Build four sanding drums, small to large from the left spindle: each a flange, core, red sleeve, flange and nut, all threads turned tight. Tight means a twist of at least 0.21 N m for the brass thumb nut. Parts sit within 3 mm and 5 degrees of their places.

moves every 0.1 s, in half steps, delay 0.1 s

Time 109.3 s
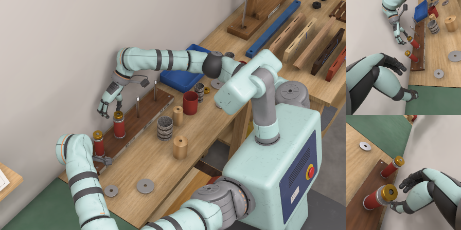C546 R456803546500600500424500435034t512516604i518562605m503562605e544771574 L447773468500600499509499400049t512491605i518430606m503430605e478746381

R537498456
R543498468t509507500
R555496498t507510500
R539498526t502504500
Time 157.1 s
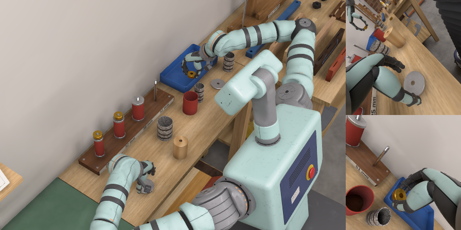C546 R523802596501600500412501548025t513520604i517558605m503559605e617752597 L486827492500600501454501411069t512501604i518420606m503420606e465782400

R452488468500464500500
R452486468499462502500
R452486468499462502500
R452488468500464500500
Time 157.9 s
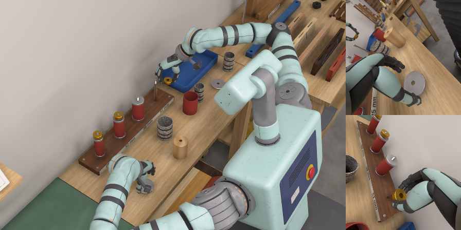C546 R502799583500600500400500496025t513520604i517558605m503559605e599758600 L486827492500600501454501411069t512501604i518420606m503420606e465782400

R452486468500464500500
R452488468499464502500
R452486468499462502500
R452488468500462500500
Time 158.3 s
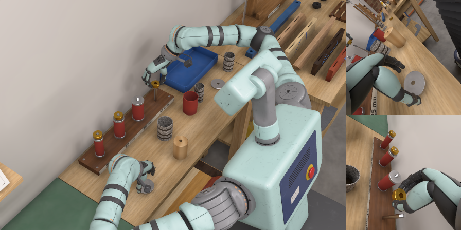C546 R491797576500600500405500469025t512520604i517558605m503559605e586762599 L486827492500600501454501411069t512501604i518420606m503420606e465782400

R452488468502464501500
R452490468501464503500
R456496470499466502500
R468506479500474500500
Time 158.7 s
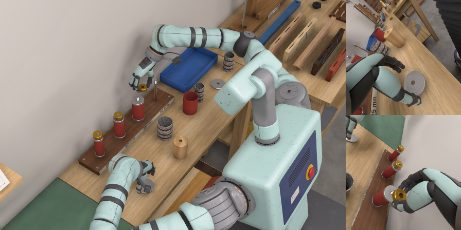C546 R480795569500600500418500443025t512520604i517558605m503559605e571765594 L486827492500600501454501411069t512501604i518420606m503420606e465782400

R484516487502486501500
R496510494502494501500
hold
hold
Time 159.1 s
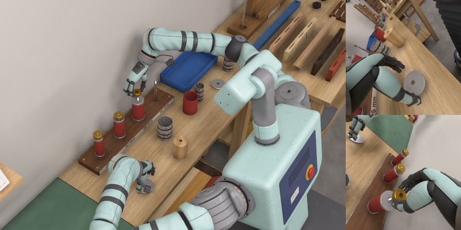C546 R477798567500600501424501435025t512520604i517558605m503559605e564767591 L486827492500600501454501411069t512501604i518420606m503420606e465782400

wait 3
L502496501
R504498501 L503498503
L504498501
hold
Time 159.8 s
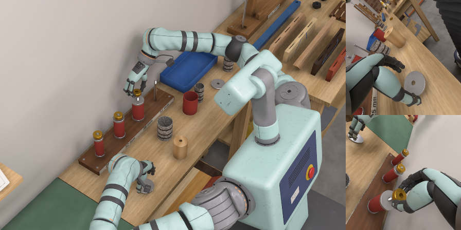C546 R477798567500600501424501435025t512520604i517558605m503559605e564767591 L486827493500600501454501411069t512501604i518420606m503420606e465782400

hold
hold
R505500498499500502500
R506504496
R505506498
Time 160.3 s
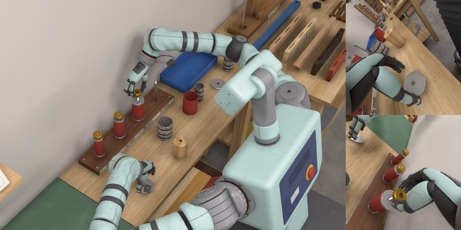C546 R477799567500600500424500435025t512520604i517558605m503559605e565768592 L486827493500600501454501411069t512501604i518420606m503420606e465782400

R503508499
R503510499
R503510499
R503508499
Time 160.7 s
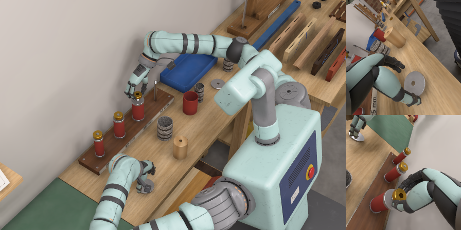C546 R477801567500600500424500435025t512520604i517558605m503559605e565769592 L486827493500600501454501411069t512501604i518420606m503420606e465782400

R503504499500508500500
R503502499500546500500
R503498499500586500500t501509498i500495499m500497499
R503498499500604500500t501503500i500498500m500499500
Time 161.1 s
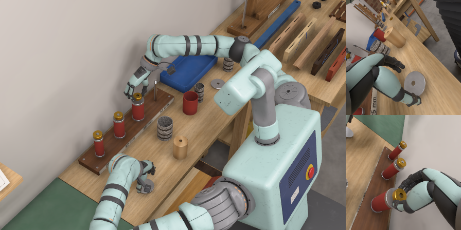C546 R477803567500600501407500464026t512521604i518558605m503559605e569767594 L486827493500600501454501411069t512501604i518420606m503420606e465782400

R503498499500600500500t501499500i500501500m500501500
R502496501501562503500t501498500i500501500
R502496501501522503500t501497500i500501500m500501500
R504496501500504500500t501497500i500502500m500502500
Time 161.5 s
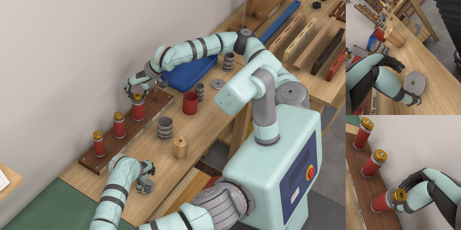C546 R477803567500600501401500511029t512519604i518560605m503561605e569761594 L486827493500600501454501411069t512501604i518420606m503420606e465782400

Rt500494500i500506500m500506500
Rt500495500i500507500
Rt500496500
R503496499500492500500i500502500
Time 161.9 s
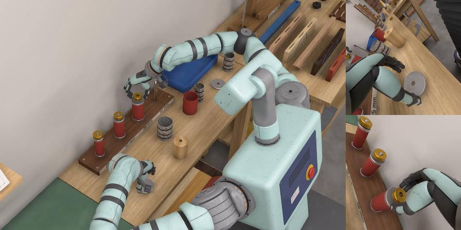C546 R477802567500600500401500511040t512514604i518566605m503566605e569761594 L486827493500600501454501411069t512501604i518420606m503420606e465782400

R503496499500454500500
R503498499500414500500t500503500i500497500m500497500
R502498501500398500500i500498500m500498500
R504498501500400500500t501514498i500492499m500495499
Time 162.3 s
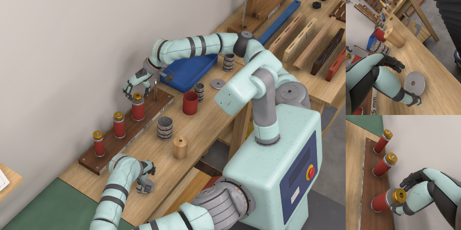C546 R477802567500600500405501469039t512514604i518566605m503565605e570764594 L486827493500600501454501411069t512501604i518420606m503420606e465782400

R510498506499436502500t500501500i500499500m500499500
R514498514t501510498i500492499m500495499
R500498532500496500500t500495501i500500501m500499500
R481498544
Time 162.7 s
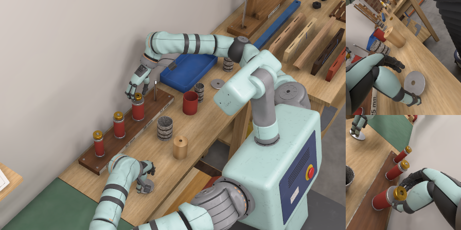C546 R478802569499600500424499435031t513522603i519566606m503565606e567769593 L486827493500600501454501411069t512501604i518420606m503420606e465782400

R466500516i499494499
R463500475500502500500i499493499
R491496458i500498499
R523496458
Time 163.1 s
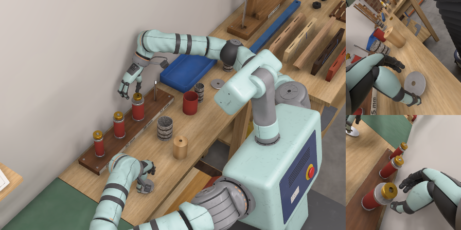C546 R471803569500600499424499435033t513516604i518561605m503562605e560769589 L486827493500600501454501411069t512501604i518420606m503420606e465782400

R537496456i500501500
R537496455t507504500
R547496480t508509500e536494517
R552498514
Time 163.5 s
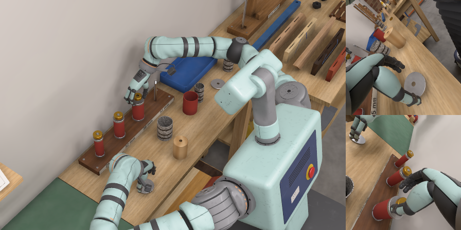C546 R479803561499600500424499435036t512514604i518562605m503562605e565769592 L486827493500600501454501411069t512501604i518420606m503420606e465782400

R520498536t500502500
R478498545t499500500
R460498553
R459500555t499499500
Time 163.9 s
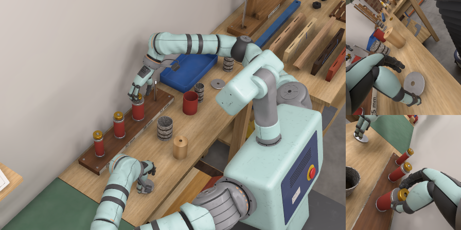C546 R479802568500600499424499435038t513517604i518565605m504569606e569769593 L486827492500600502454501411069t512501604i518420606m503420606e465782400

R460500519m500494499
R465496475i499494500m500499500
R494494457i500499500
R524494456
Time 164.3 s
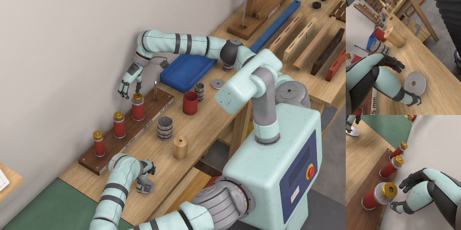C546 R471803569500600499424499435033t513516604i518562605m503562605e560769589 L486827493500600501454501411069t512501604i518420606m503420606e465782400

R534496458
R535498456t507504500
R547498480t508509500
R552498514
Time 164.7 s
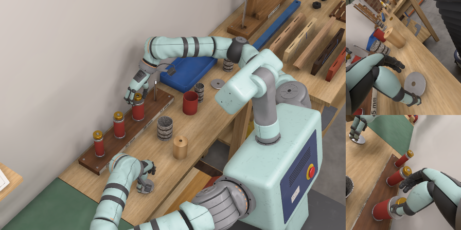C546 R479803561499600500424499435036t512514604i518562605m503562605e565769591 L486827493500600501454501411069t512501604i518420606m503420606e465782400

R518496535t501502500
R478498545t499500500
R462498554
R461500556t499499500
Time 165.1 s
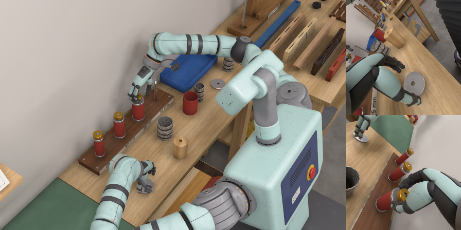C546 R479803568500600499424499435038t513517604i519565605m504569606e568769593 L486827492500600502454501411069t512501604i518420606m503420606e465782400

R460500519m499494498
R463496475i499494499m500498499
R492494456i500498500m501500500e486494492
R523494458m500501501
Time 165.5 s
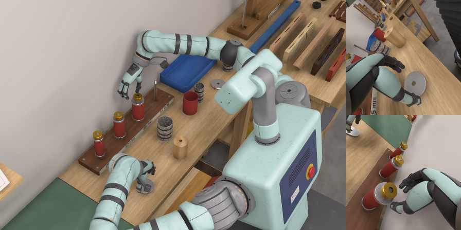C546 R471803569500600499424499435033t513516604i518562605m503562604e560769588 L486827493500600501454501411069t512501604i518420606m503420606e465782400

R536496458i500501500
R537498456t507505500
R547496480t508509500
R552498514t504506500
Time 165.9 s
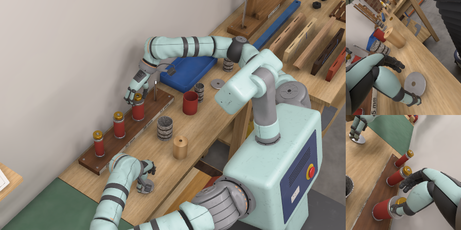C546 R479803562499600500424499435036t512514604i518563605m503563605e565768592 L486827493500600501454501411069t512501604i518420606m503420606e465782400

R520500536t500501500
R478498545
R460498553
R462500554m499492498
